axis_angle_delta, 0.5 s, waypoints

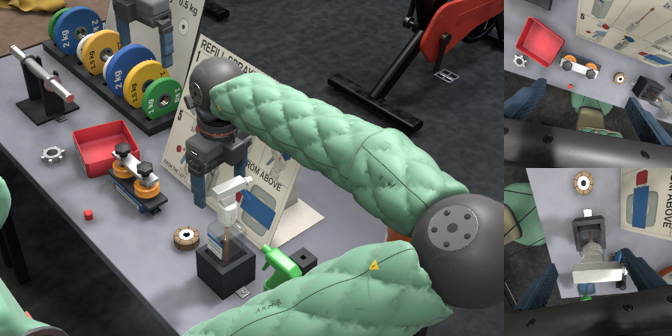R 523 -78 236, 0 0 -100, 100 -1 0, 88. L 610 202 359, 0 0 -100, 0 -100 0, 110. Camera -116 -721 1028, 57 51 -64, 67 -74 1

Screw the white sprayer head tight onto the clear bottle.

right position: -7.0 -5.8 -0.1; rotation: 0.00 0.01 1.00 15.8; gripper: 8.8
left position: -0.1 -0.2 0.1; rotation: 0.88 -0.27 0.40 0.2
